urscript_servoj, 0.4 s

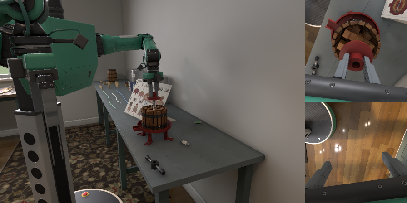R joints 68 96 -57 132 99 -97 -18, 362 -452 387, 0 0 -100, 81 -58 -1, 110. L joints 98 62 -110 133 -97 78 37, 417 254 263, 1 1 -100, 57 82 1, 30. Torso joints 710. Base. Camera 683 -772 512, -25 93 -27, 97 25 -3
servoj([1.1925, 1.6814, -0.9933, 2.2968, 1.7344, -1.6931, -0.3146]) # right
rq_move(0) # right
servoj([1.7151, 1.0803, -1.9274, 2.3251, -1.6914, 1.3571, 0.6447]) # left
rq_move(186) # left
set_torso([0.710])
set_base([0.000, 0.000, 0.0000])

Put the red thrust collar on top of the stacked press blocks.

servoj([1.6122, 1.0613, -1.9665, 2.2909, -1.8120, 1.2883, 0.6595]) # left
rq_move(209) # left
set_base([0.000, 0.000, -0.0002])
